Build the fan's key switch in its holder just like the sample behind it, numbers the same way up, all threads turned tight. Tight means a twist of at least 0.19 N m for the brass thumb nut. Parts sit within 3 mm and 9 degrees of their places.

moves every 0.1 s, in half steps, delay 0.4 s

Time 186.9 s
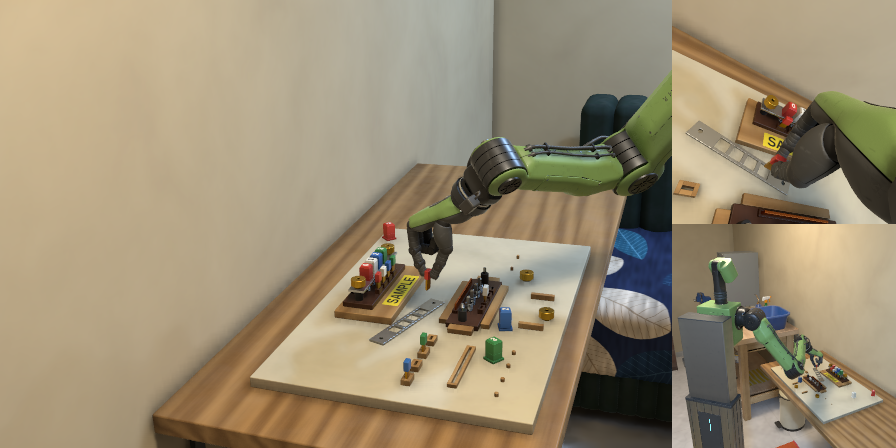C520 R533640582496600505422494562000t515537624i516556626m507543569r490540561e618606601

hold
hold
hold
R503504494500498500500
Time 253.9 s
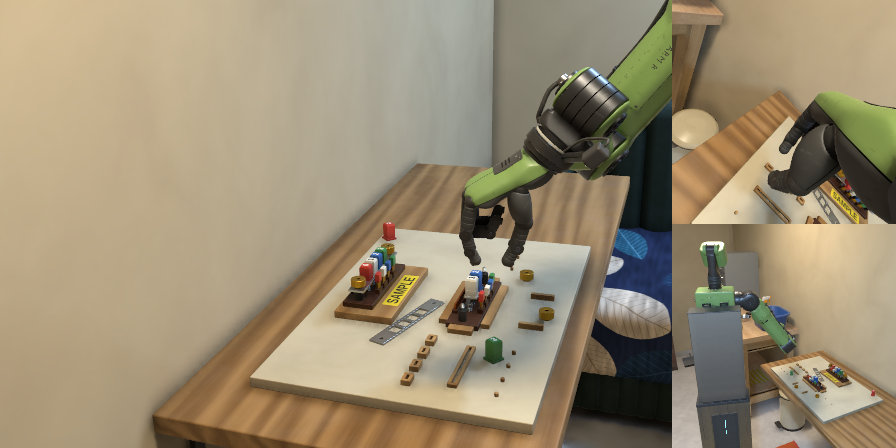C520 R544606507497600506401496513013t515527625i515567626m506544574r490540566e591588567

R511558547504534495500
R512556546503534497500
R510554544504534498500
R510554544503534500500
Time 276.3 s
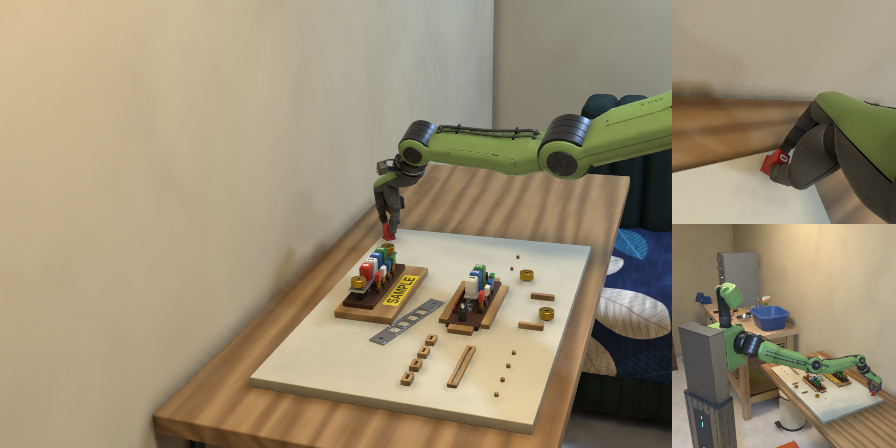C520 R520655674500600500458500591005t515533625i515563626m506543574r490540566e596603616

R498484500500500498500
R498476500
R498472500498502498500
R500482502
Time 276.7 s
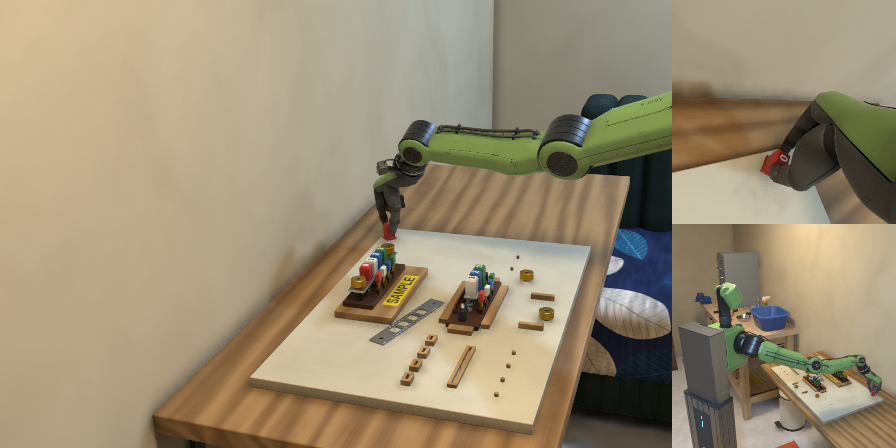C520 R520655674501600500458500591005t515533624i515562625m507543571r490540563e596603616

hold
hold
hold
R498498500
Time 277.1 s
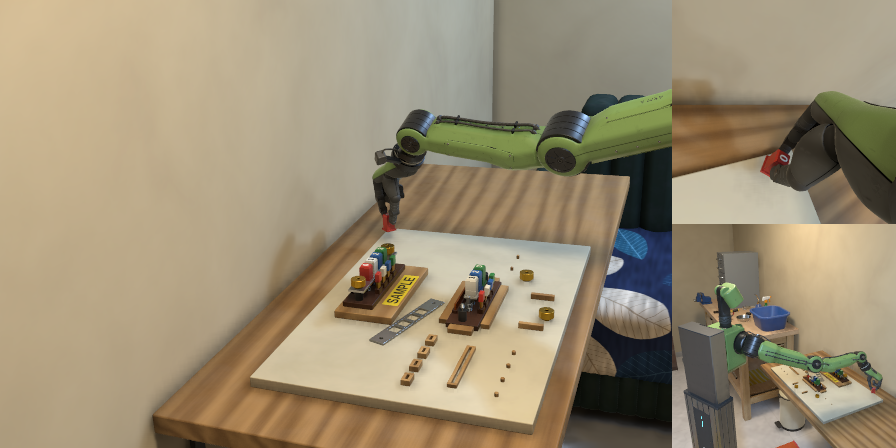C520 R520649674502600499458501591005t515533624i515562626m507543569r490541561e595601616

R500492498e498486500
R500482500e500476500
R500474500e500468500
R500464500e498460500
R498454500e498452502
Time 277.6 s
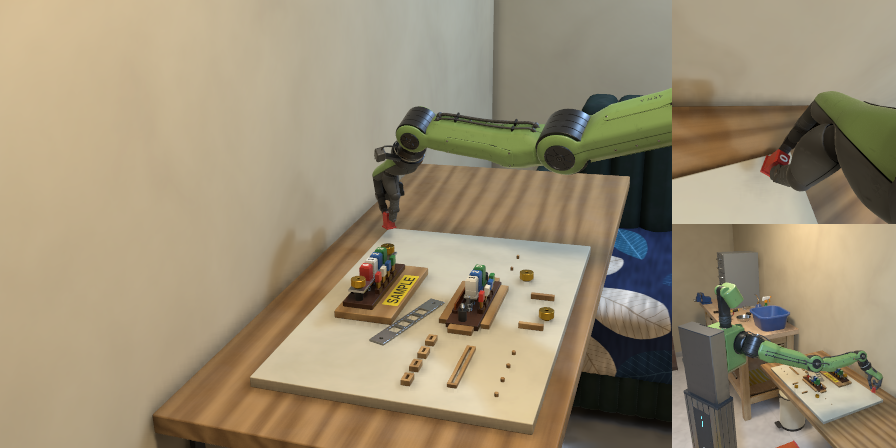C520 R520649674502600499458501591005t515533624i515562626m507543569r490541561e595601616

R500448500e498452502
R500450500e500454502
R500458500e500456502
R500462500e498456500
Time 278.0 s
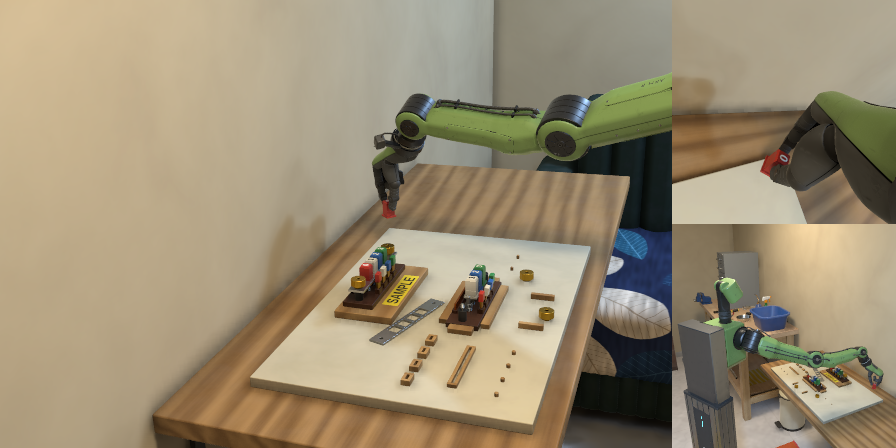C520 R520641674502600499458501591005t515533624i515562626m507543569r490541561e595595616

R500460500e500456500
R500462498e500456500
R500458498e500454500
R500456500e498452500
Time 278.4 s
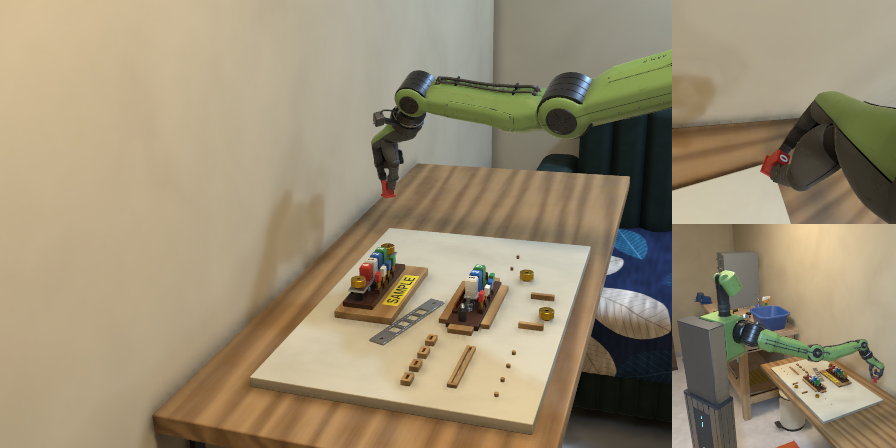C520 R520631674502600499459501591005t515533624i515562626m507543569r490541561e595585616

R500460500e498454502
R500462500e498454500
R500460500e498454500
R500458500e498454502
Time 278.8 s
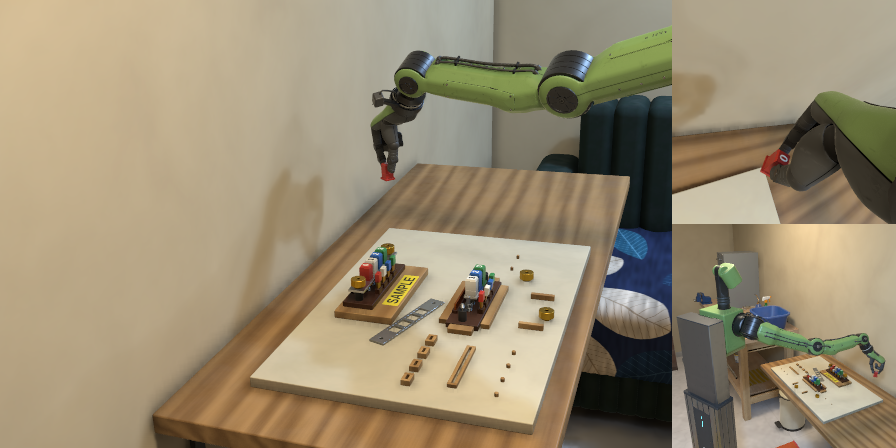C520 R520621674502600499459501591005t515533624i515562626m507543569r490541561e595576616

R500458500e500454502
R500458500t502506499m500500499e500454502
R500458500e498454502
R500460500e498454500
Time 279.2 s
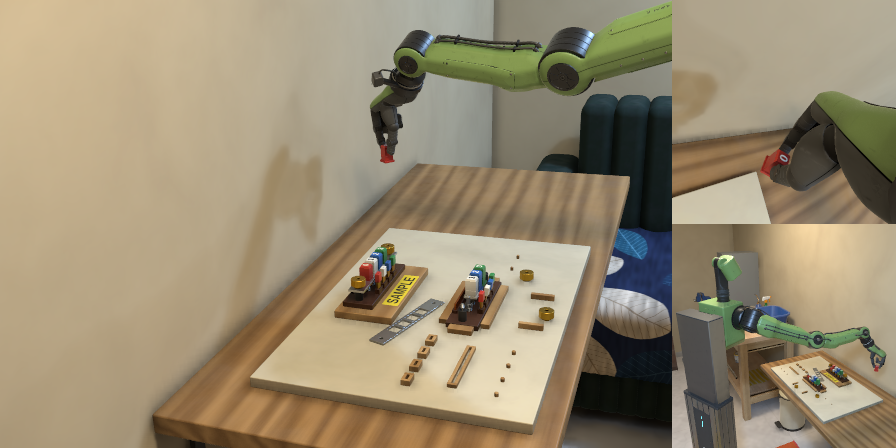C520 R520612674502600499459501591005t515533624i515562626m507543569r490541561e595566616

R500458500e498452500
R500456500e498452500
R500460498e498454500
R500468498e500456500
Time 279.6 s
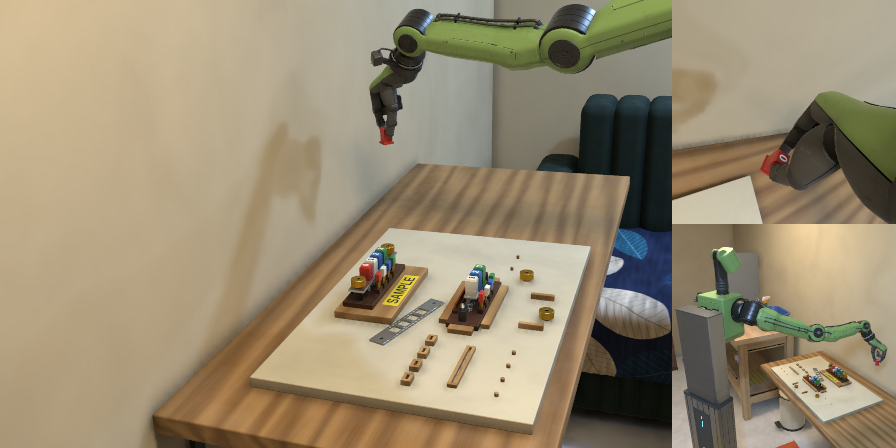C520 R520603674502600499459501591005t516533625i515562626m507543569r490541561e595557616

R500480500e498466500
R498490500
R498498500t500506499
hold
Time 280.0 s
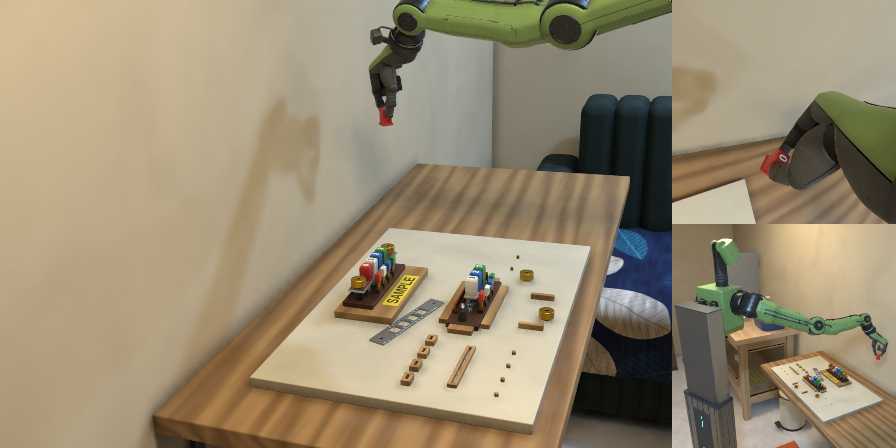C520 R520593674502600499459501591005t516533625i515562626m507543568r490541561e595547616

hold
hold
B500500501
B500500511
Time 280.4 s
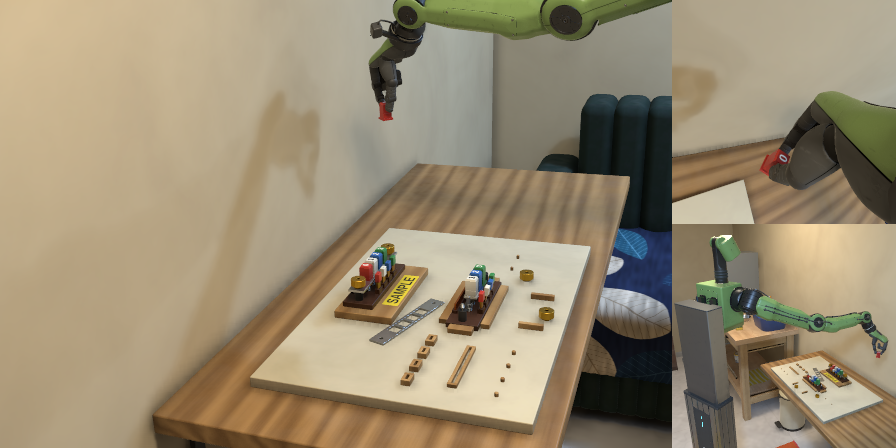C520 R520592674502600499458501591005t516533625i515562626m507543568r490541561e595543616

B500500528
R496502496 B500500543
R495502492 B500500546
Rt499506498 B500500535
B500500516
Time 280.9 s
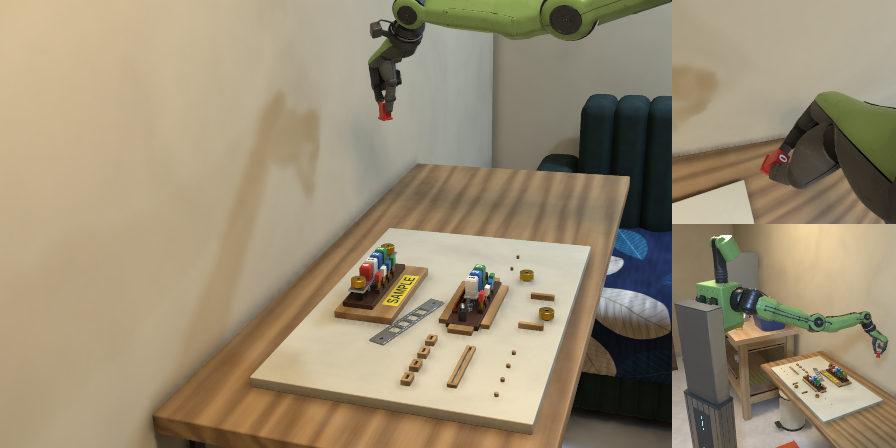C520 R519591673502600499458501591005t516533625i515562626m507543568r490541561e594543615

R504500508
hold
R500502504
hold
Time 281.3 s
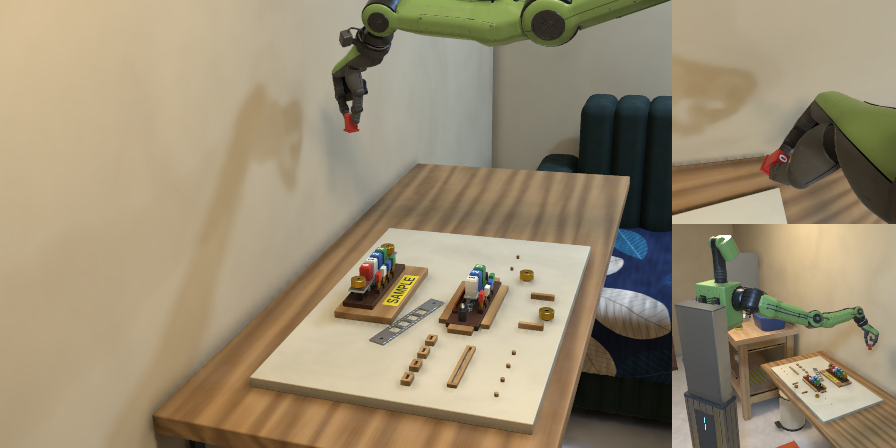C520 R501591651502600500447501585005t516533625i515562626m507543568r490541561e584544605

hold
hold
hold
hold
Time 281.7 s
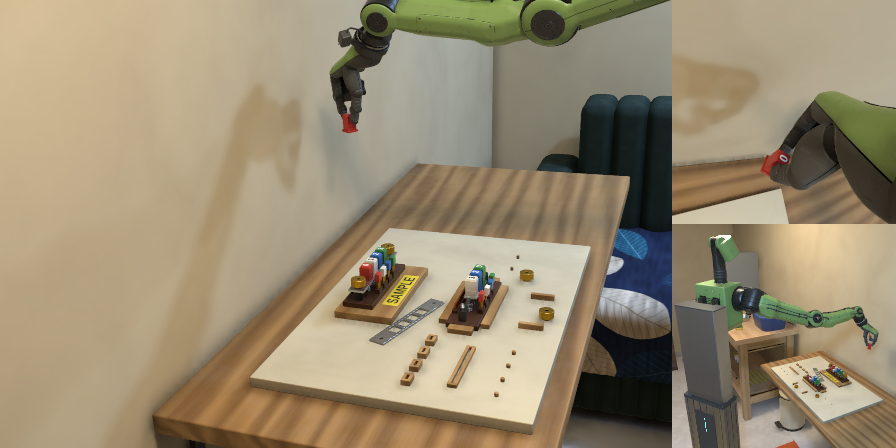C520 R502591652502600499447501585005t515533625i515562626m507543568r490541561e584543604

hold
R518522490496514496500
R536540481492528492500
R548550477490532492500
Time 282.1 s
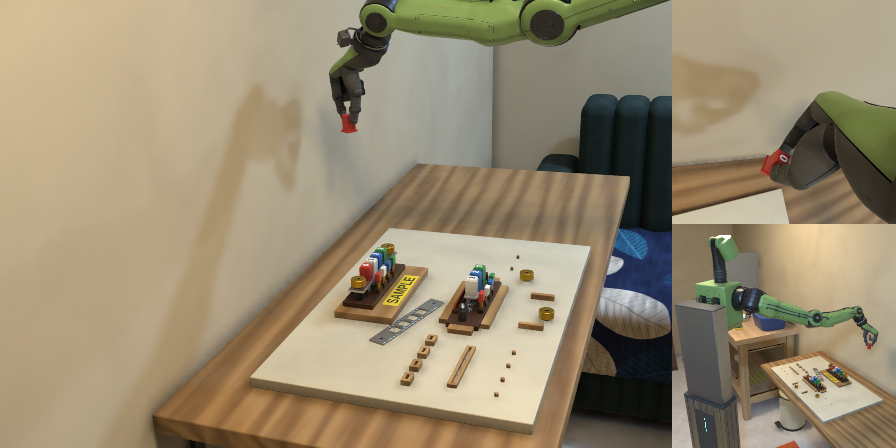C520 R502591652502600500447501585005t515533625i515562626m507543568r490541561e584543604

R550548479492534490500
R550550477492534490500
R551550475494536492500
R555550473498536492500
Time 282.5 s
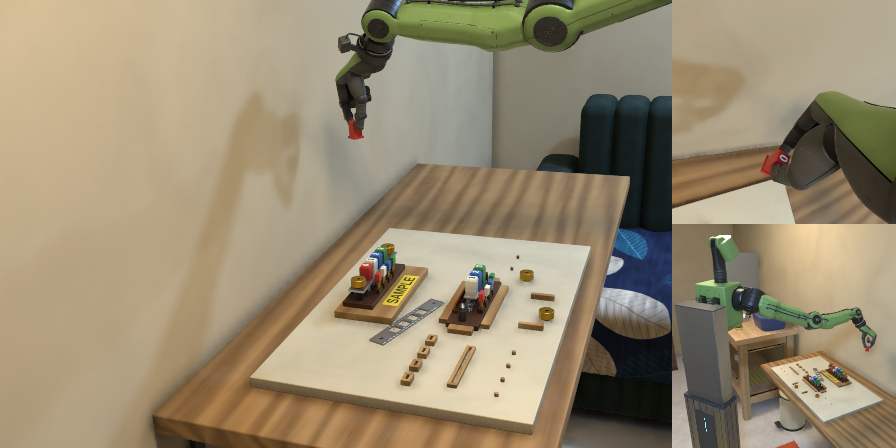C520 R506595650504600496455505589005t515533625i515562626m507543568r490541561e585547604

R557550473500536492500
R557552473500536492500
R557554473502536494500
R559554471506534494500
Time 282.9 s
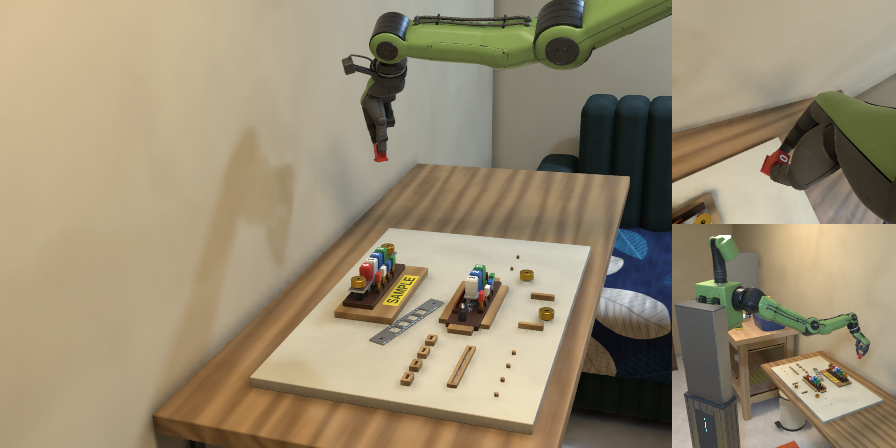C520 R517606645509599489480512597005t515533625i515562626m507543568r490541561e589554604

R561554469506534496500t502506499
R563556467508536498500
R565556467510536498500
R567558465510534500500
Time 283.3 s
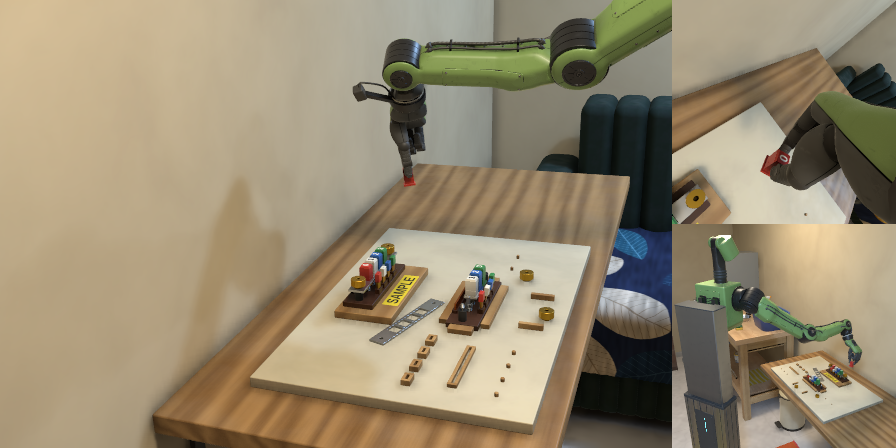C520 R529616639510599488508512599005t515533625i515562626m507543568r490541561e595562603

R567560463512534502500
R569560463512534504500
R569560463512532504500
R565562465512528506500t500506498
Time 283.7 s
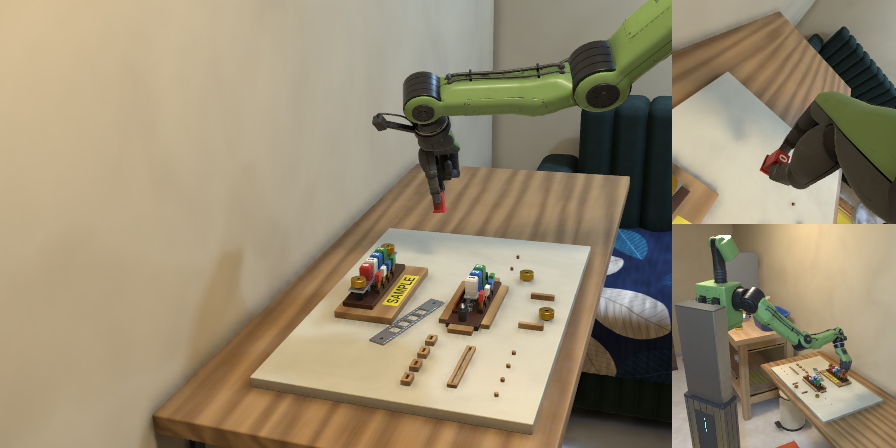C520 R543628633509599491533505594005t516533625i515562626m507543568r490541561e604571602

R555564469510524508500
R534558481504516506500
R512548490500508504500
R498530496
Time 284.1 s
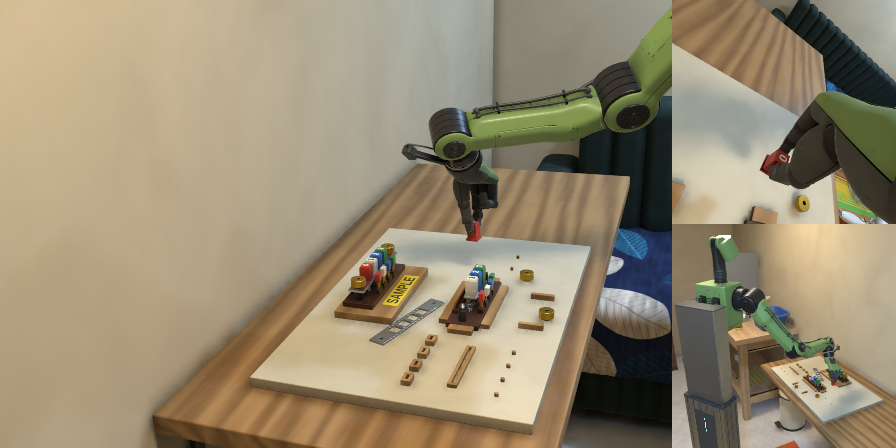C520 R558640625505600499555498583005t516533625i515562626m507543568r490541561e615580599

R496514496500500502500
hold
hold
R496502498
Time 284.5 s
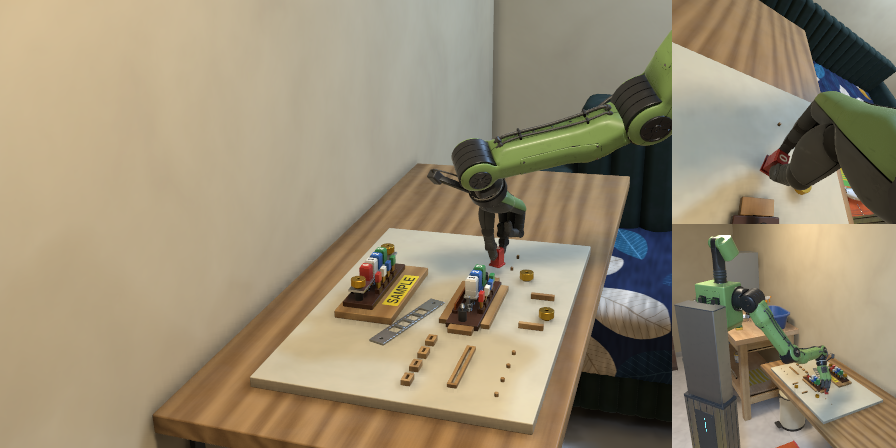C520 R567651622500600503565498576005t516533625i515562626m507543568r490541561e621584596

hold
R494504498
R494504498
hold
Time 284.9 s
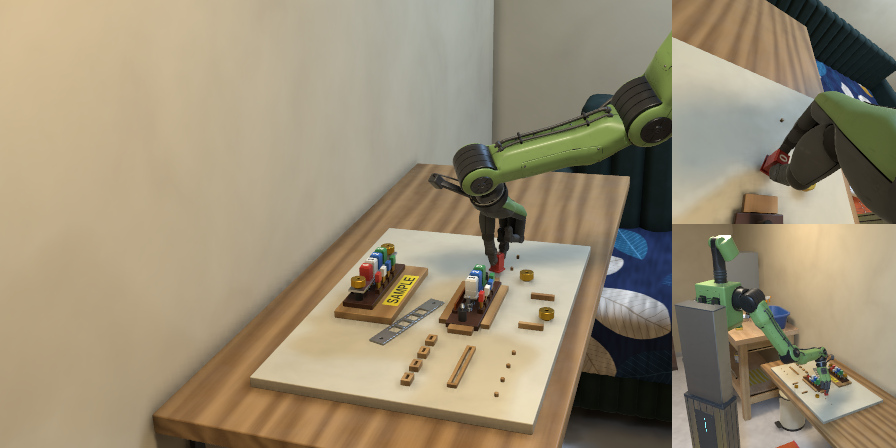C520 R567653621499600502566499576005t516533625i515562626m507543568r490541561e621584596

R496504498
hold
hold
R498508496498496500500
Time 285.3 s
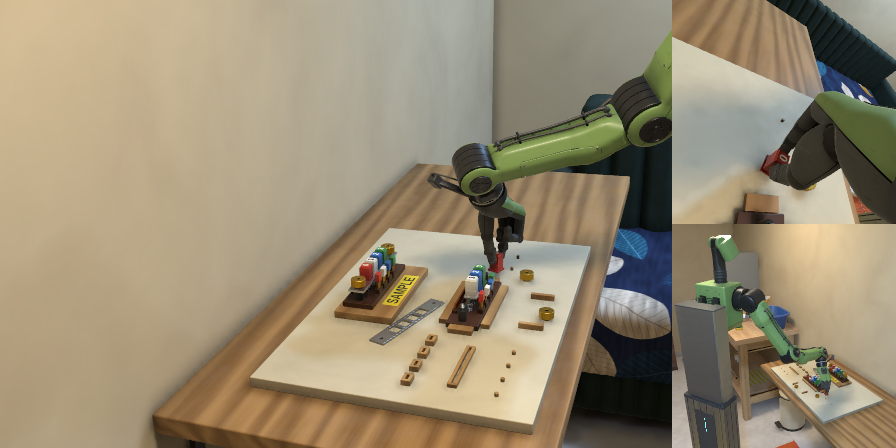C520 R566653621499600502566499576005t516533625i515562626m507543568r490541561e620584596

R500512494498492500500
R500512496
R498512498500500500500
R496510498
R496508498500502500500t499506499
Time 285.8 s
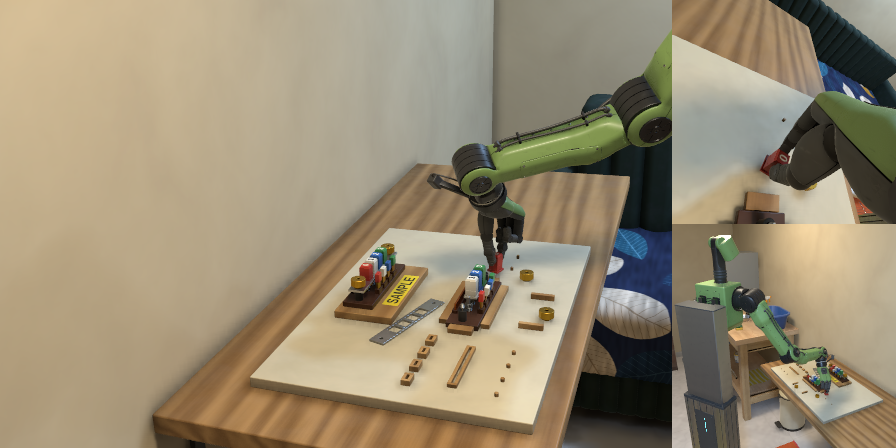C520 R566653621499600501564500577005t516533625i515562626m507543568r490541561e620584596

hold
hold
hold
hold
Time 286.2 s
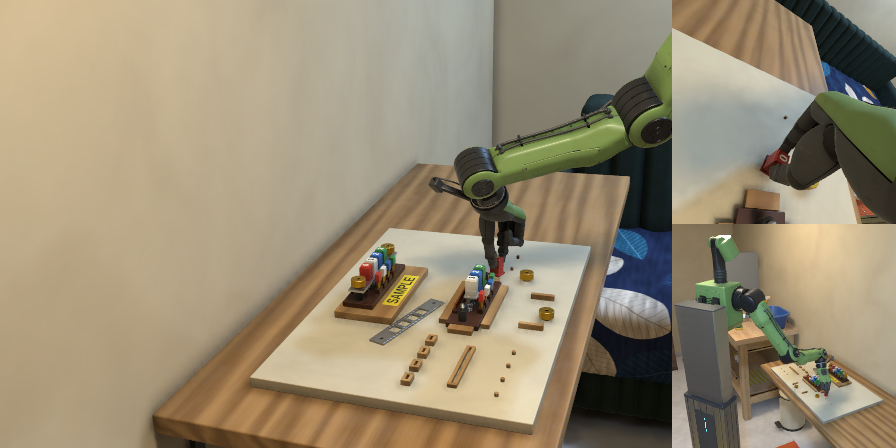C520 R567654621499600501564500577005t516533625i515562626m507543568r490541561e621584596

hold
R498506498
R500506498
hold
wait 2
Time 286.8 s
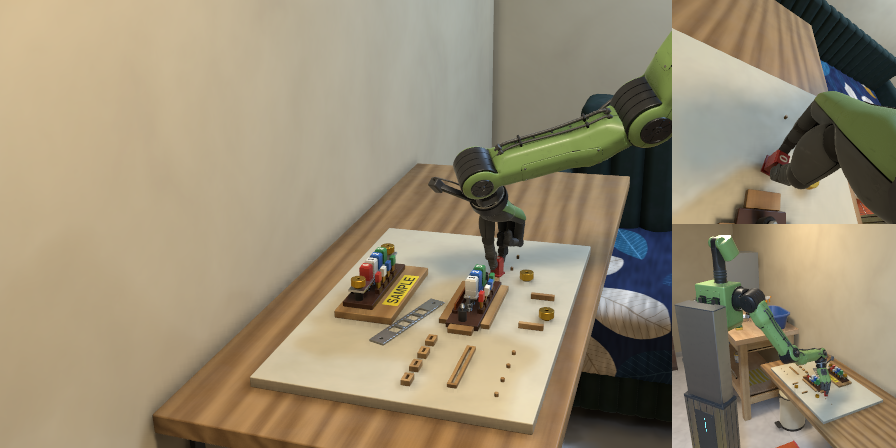C520 R567655621499600501564500577005t514533625i515562626m507543568r490541561e621584595

Rt500503499i500497499
Rt500499500i500499500
Rt500498500i500502500
Rt500497500i500503500
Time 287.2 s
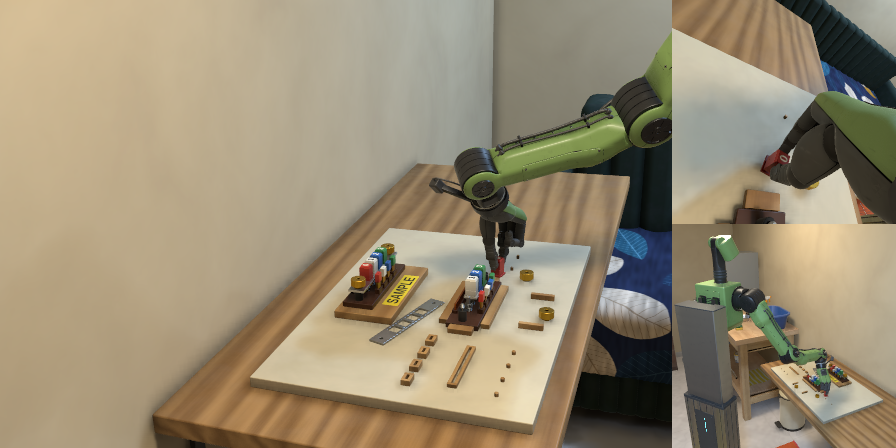C520 R567655621499600501564500577005t514533625i515562626m507543568r490541561e621584596

Rt500496500i500504500
Rt500493500i499505500m500500502r500500501
Rt501496500i500502500r500500503
Rt501498499m500501503r500500504
Rm500500502
Rm499500502r500500502
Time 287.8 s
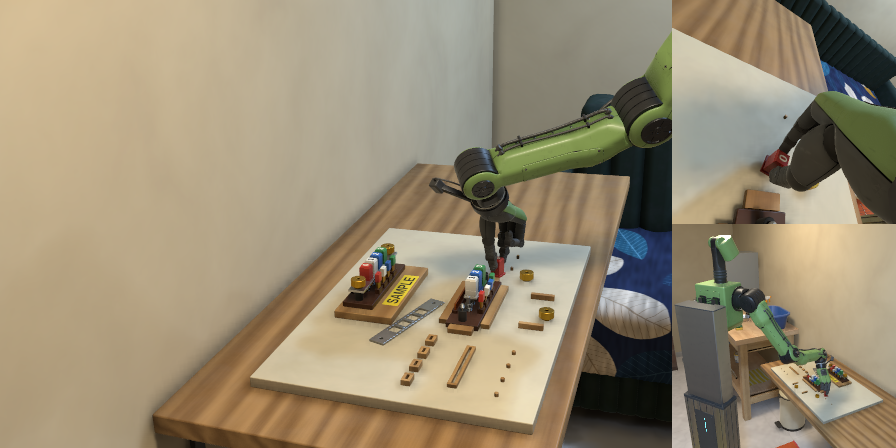C520 R567655621499600501564500577009t514530625i515565626m507543568r490541561e621584596

R496498498m499500502
R496490496502500500500m500500502
R496474496504500498500m500500502
R498456498504502494500
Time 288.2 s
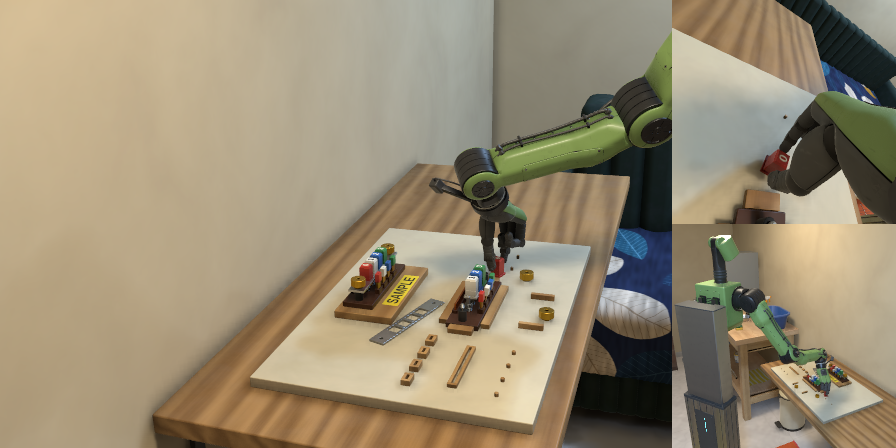C520 R567655621499600501564500577015t515526625i515568626m507544571r490541565e621584596

R498446498506496498500t500501500
R498446498506484508500
R500460498506482510500
R500482496
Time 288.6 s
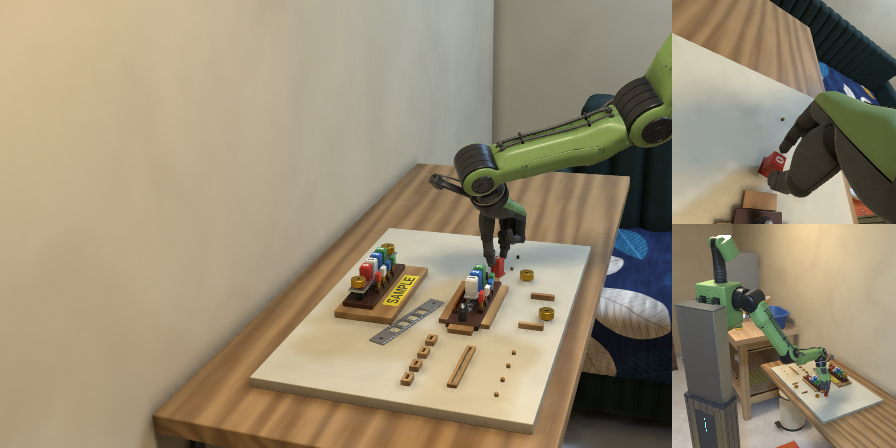C520 R567651621500600502564499577015t515526624i515568626m506543573r490541565e621584596

hold
hold
R496504498500498500500
hold
